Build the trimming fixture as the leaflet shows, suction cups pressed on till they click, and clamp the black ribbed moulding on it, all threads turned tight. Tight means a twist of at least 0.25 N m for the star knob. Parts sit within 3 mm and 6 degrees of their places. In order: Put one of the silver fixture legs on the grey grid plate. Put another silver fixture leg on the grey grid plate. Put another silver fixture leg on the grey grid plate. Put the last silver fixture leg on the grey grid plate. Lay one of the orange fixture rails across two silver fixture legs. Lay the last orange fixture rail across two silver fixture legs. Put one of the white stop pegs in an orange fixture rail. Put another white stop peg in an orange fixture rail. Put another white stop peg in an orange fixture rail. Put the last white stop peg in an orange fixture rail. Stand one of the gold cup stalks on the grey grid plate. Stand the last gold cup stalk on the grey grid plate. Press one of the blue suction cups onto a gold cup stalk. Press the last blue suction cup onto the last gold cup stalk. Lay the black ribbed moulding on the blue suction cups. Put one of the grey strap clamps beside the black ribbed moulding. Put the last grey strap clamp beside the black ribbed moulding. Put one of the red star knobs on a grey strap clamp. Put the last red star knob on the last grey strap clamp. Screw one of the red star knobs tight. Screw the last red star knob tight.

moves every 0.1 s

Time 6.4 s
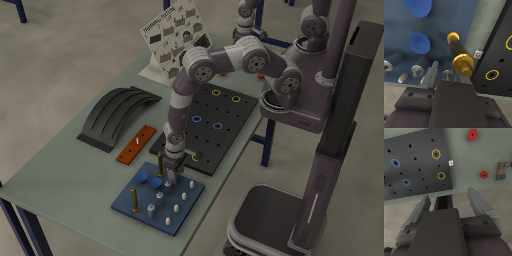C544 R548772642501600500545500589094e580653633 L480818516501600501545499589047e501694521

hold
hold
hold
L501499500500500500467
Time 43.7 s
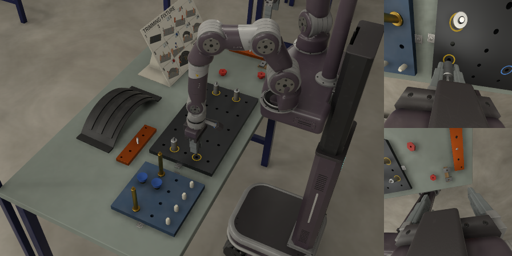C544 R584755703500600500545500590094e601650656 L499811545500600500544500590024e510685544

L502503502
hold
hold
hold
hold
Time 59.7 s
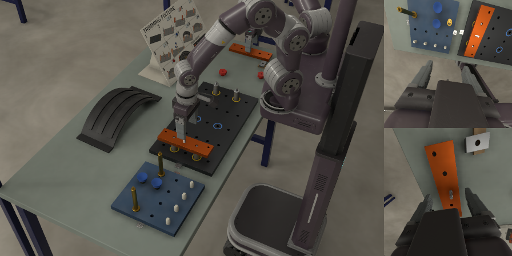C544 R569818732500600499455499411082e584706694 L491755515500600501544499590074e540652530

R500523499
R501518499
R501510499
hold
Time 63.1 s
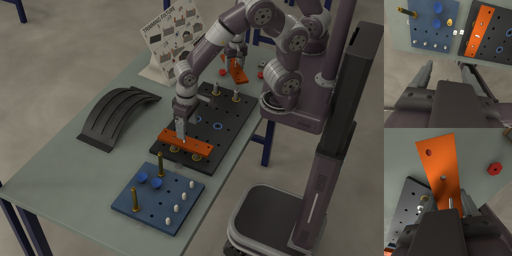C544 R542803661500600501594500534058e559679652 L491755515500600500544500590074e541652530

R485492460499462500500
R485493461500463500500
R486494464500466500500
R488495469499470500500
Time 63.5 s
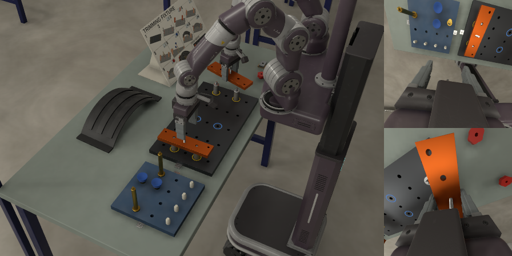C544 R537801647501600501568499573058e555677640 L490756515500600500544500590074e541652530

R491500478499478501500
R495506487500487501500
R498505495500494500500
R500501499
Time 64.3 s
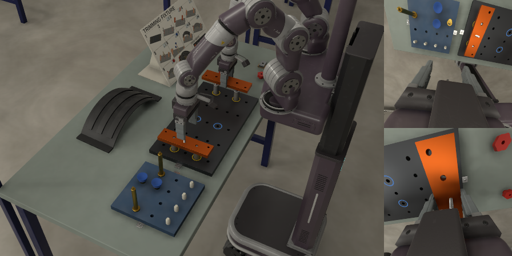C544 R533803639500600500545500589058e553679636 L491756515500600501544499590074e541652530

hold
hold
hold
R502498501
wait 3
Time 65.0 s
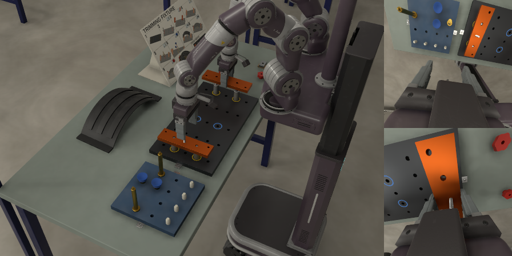C544 R533803639500600500545500589058e553679636 L490756515500600501544499590074e541652530

R502502500
R503506500500500499500
R503506500
R502504501
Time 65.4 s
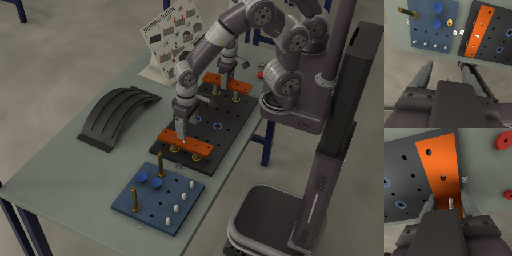C544 R534806639501600500545499589058e551681636 L490756515500600501544499590074e540652530

R502502500
R502502500
hold
hold
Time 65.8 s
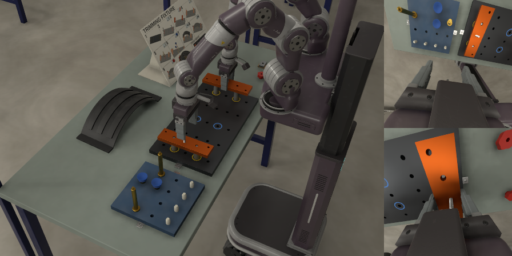C544 R534807639501600500545499589058e551683636 L490756515500600501544499590074e541652530

hold
R501503500
R501506500
R501505500
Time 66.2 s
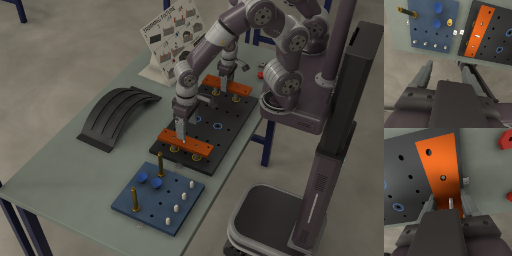C544 R534810639501600500545499589058e550684636 L490756515500600501544499590074e541652530

R501501501500500501516
hold
hold
hold
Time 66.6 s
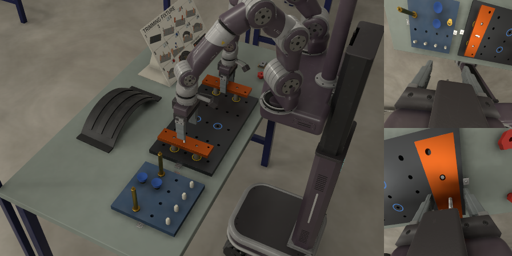C544 R534810640500600500545500589074e550685636 L491756515500600501544499590074e540652530

R501498500 L501500500500501500497
R501488500 L502509499
R503476502 L503520498500500500494
R510467510 L505532497
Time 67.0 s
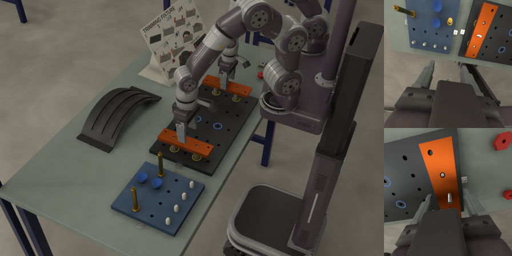C544 R534803640500600500545500589074e552680636 L491761514501600501545499589064e538654529

R518465521 L505541496500500501493
R525467531 L505546496
R530470537 L505548496499500501493
R533472540 L505548496
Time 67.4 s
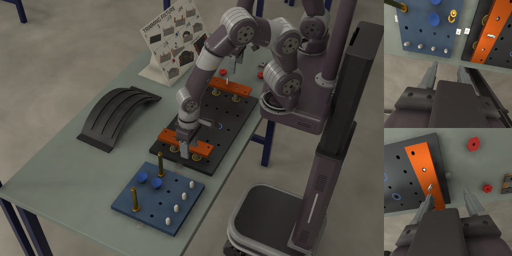C544 R544790653499600500545501589074e564668643 L492781512501600500545499589050e529663524

R533473540 L505548496500500501493
R533473540 L504548495
R534472540 L505547495500500501495
R534472540 L505543495
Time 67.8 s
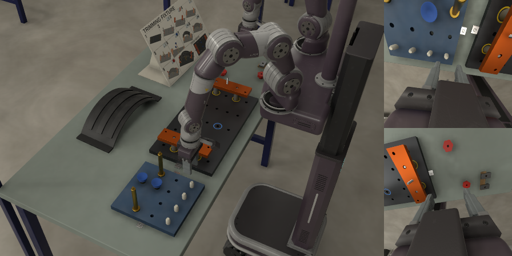C544 R557779669499600499545501589074e578659651 L494801510501600501545499589038e519677519

R534472539 L504537496
R533472540 L503528497
R533472540 L503520498
R534473540 L502510499
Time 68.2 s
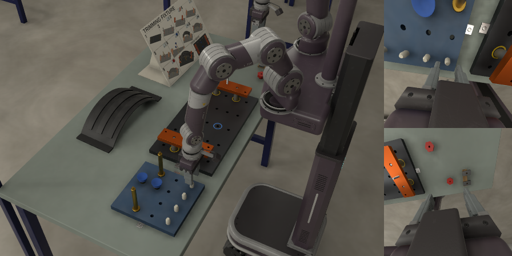C544 R570768685499600499545501589074e591653653 L495813509500600501545499589038e514688516

R533473540 L501503500499500500497
R531475537
R528477533
R522482526
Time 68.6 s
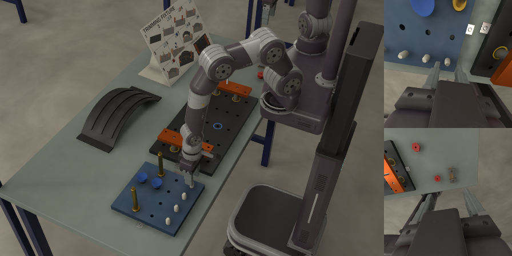C544 R580759698499600499545501589074e599650655 L495813509500600500545500589038e514689516

R516487518
R509493510
hold
hold
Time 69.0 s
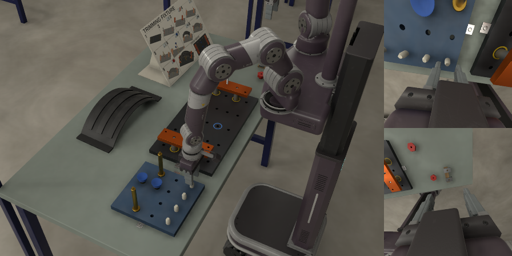C544 R584755703500600500545500589074e601650656 L495813509500600500545500589035e514688516

hold
hold
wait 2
L501509499
L501520498
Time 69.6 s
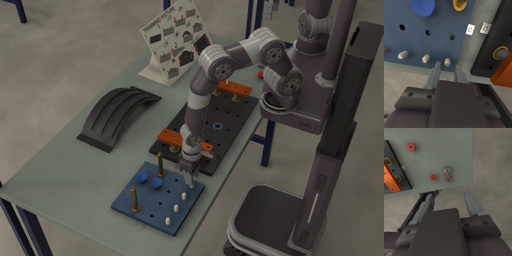C544 R584755703500600500545500589074e601650656 L495814509500600500545500589035e513690516

L501523499
L500519499
L500511500500500501500
hold
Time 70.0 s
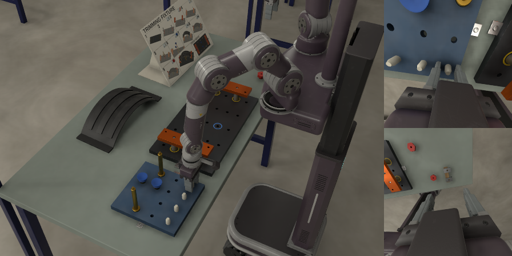C544 R584755703500600500545500589074e601650656 L495822509500600500545500589035e511697514

hold
hold
L501499500500500500464
hold
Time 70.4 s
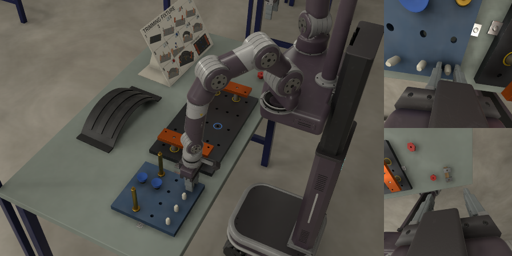C544 R584755703500600500545500589074e601650656 L495822509500600500545500589015e511697514

hold
hold
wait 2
L501488499
L501474500
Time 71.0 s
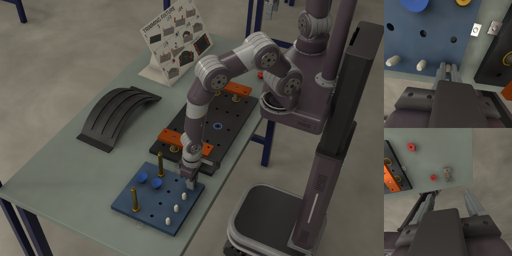C544 R584755703500600500545500589074e601650656 L495821509500600500545500589014e511696514

L501460501
L502454506
L503459521
L505470539
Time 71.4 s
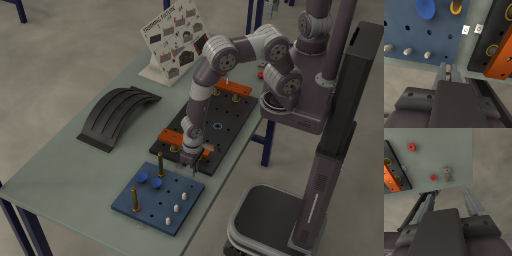C544 R584755703500600500545500589074e601650656 L495804512499600500545501589014e517681519

L507483551
L507492556
L507497557
L507498557
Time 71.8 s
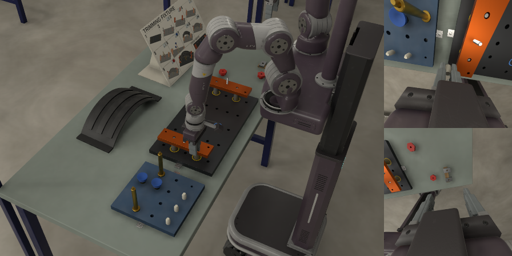C544 R584755703500600500545500589074e601650656 L498799534500600499545501589014e518675535

L508498557
L509498557
L509498557
L508498557
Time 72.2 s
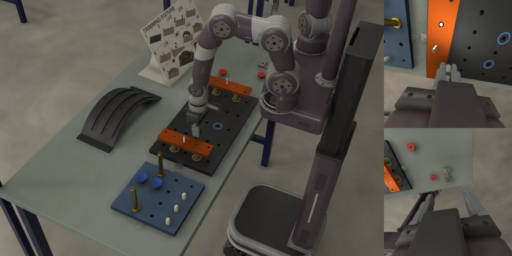C544 R584755703500600500545500589074e601650656 L501799557500600499545501589014e520674552

L507498557
R501499499 L508498557
L508498557
L508498557
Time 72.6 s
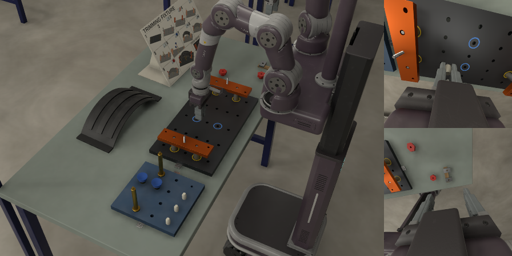C544 R584755703500600500545500589074e601650656 L503798580500600499545501589014e524675567

L508498556
L508498556
L508498556
L507498557
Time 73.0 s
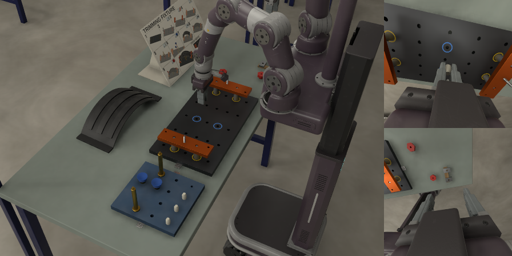C544 R584755703500600500545500589074e601650656 L507798604500600499545501589014e529678580

L507498557
L507498556
L508498556
L507498555501499500500
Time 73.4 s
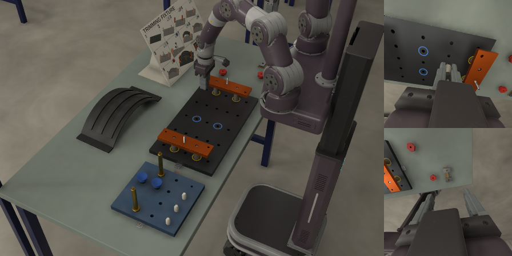C544 R584755703500600500545500589074e601650656 L509797624500600499545501589014e533684592

L507498552
L506499546
L505504532
L503509518
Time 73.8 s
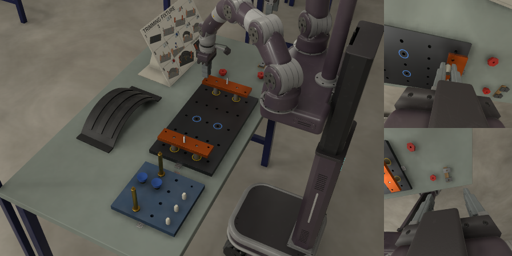C544 R584756704500600500545500589074e601650656 L512797646501600499544501590014e535692601

L502508507
hold
hold
hold
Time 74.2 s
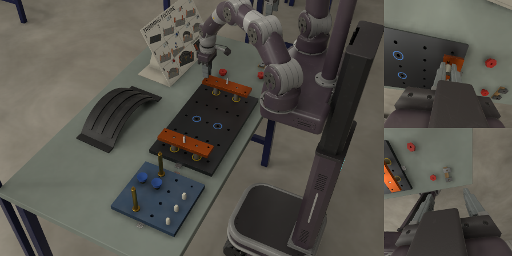C544 R584755703500600500545500589074e601650656 L512799648501600500544500590014e535695602

L500499499
hold
hold
hold
L501502500
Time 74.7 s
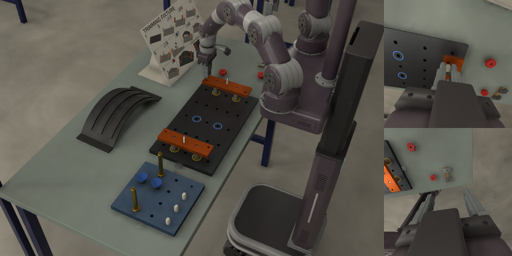C544 R584755703500600500545500589074e601650656 L512800648501600500544500590014e535695602

L501506500
L500507500
L500505499
L500504499
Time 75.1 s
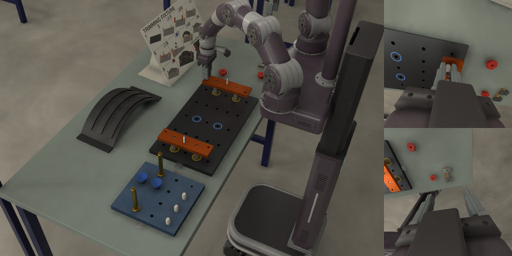C544 R584756703500600500545500589074e601650656 L512802648501600500544500590014e535697603

L501504499
hold
hold
hold
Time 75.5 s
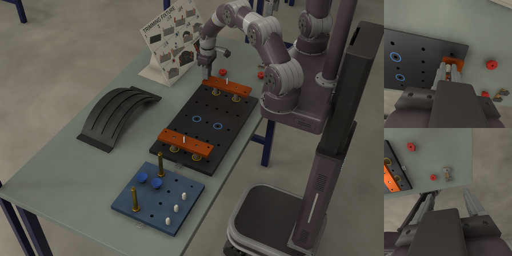C544 R584755703500600500545500589074e601650656 L512802648500600500544500590014e535698603

L501499498
L501496498
L501496498
L501496498
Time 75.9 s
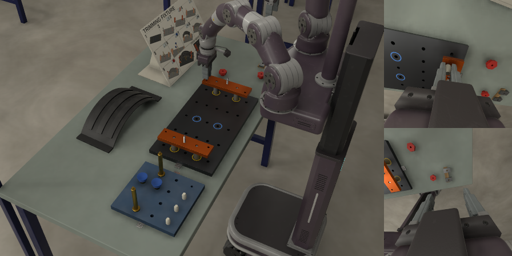C544 R584756704500600500545500589074e601650656 L512802648501600500544500590014e535697603

L502499497
L501502498
L500503499
L500503499
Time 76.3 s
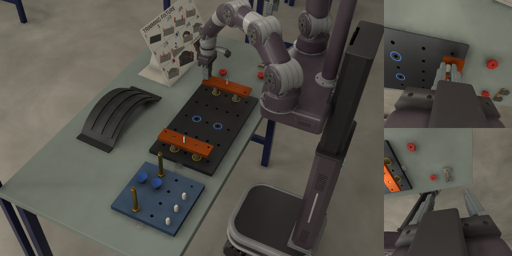C544 R584755703500600500545500589074e601650656 L512802648501600500544500590014e535697603

hold
hold
hold
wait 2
L500501499
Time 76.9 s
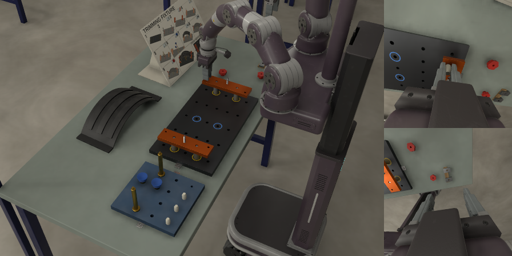C544 R584755703500600500545500589074e601650656 L512803648500600500544500590014e535697603

L500502499
hold
L501500499
hold
hold
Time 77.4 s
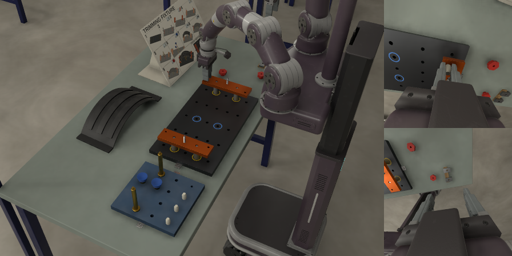C544 R584755703500600500545500589074e601650656 L512804648500600500544500590014e535698603

L500502498
L500505498
L500504499
L500501499500500500517
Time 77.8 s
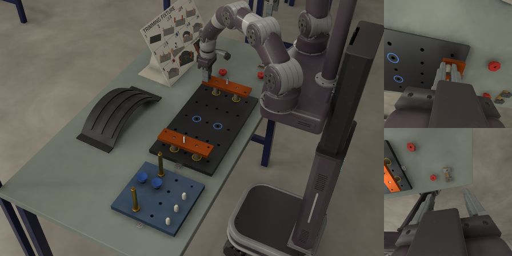C544 R584755703500600500545500589074e601650656 L512806648501600500544500590015e535699603

hold
hold
hold
L501498499
L501489499
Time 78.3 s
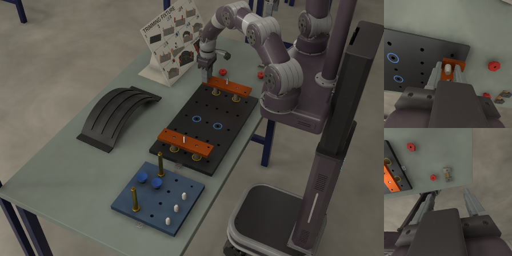C544 R584755703500600500545500589074e601650656 L512805648501600500544500590031e535700603

L501479498
L500471498
L500470499
L500473499
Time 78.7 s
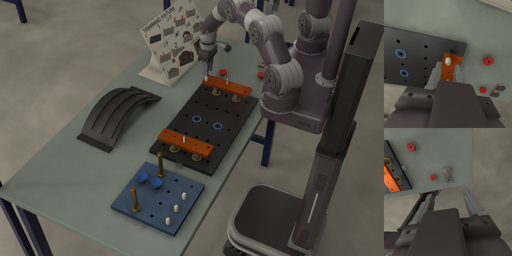C544 R584755703500600500545500589074e601650656 L512794648500600500544500590031e536692601

L501479499
L501489498
hold
L500499499
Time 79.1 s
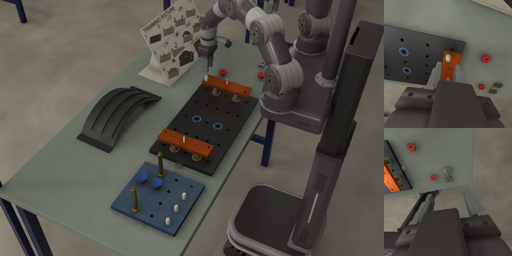C544 R584755703500600500545500589074e601650656 L512790648501600500544500590031e536688600

L500499499
B499501500
B496507500
B488519500
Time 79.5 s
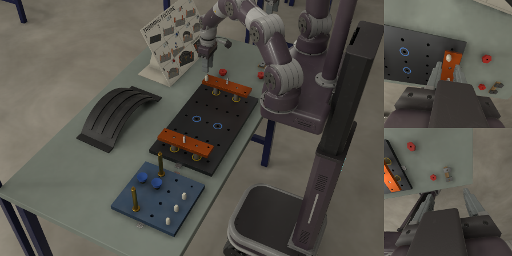C544 R584756702500600499545501589074e601650655 L512790647501600499544500590031e537688599

B480532499
B474543499
B471549499
B470549499
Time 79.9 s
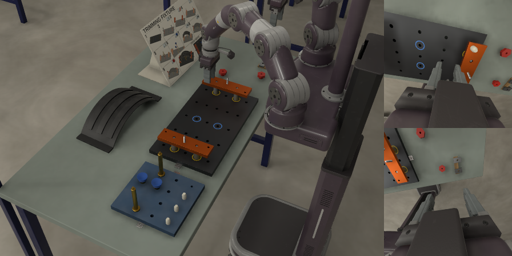C544 R587755679500600500545500589074e603650635 L515790624501600500544500590031e538688580

B473544499
B478535499
B486522500
hold
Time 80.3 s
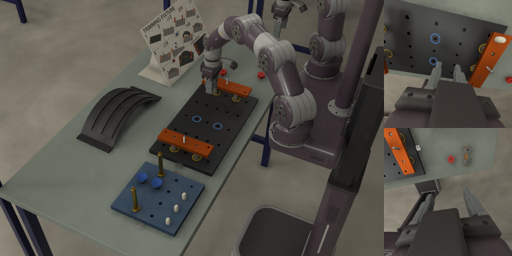C544 R588755664500600500545500589074e605650619 L516790609501600500545500590031e540689563

hold
hold
hold
hold
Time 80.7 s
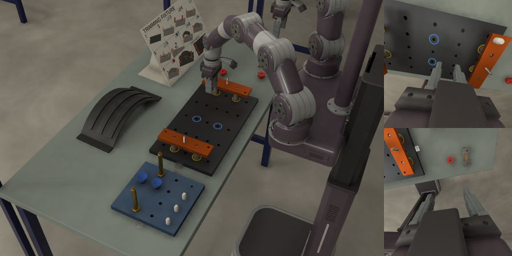C544 R588756667500600499545501589074e604650619 L516790612501600499545500590031e540689563

hold
hold
hold
hold
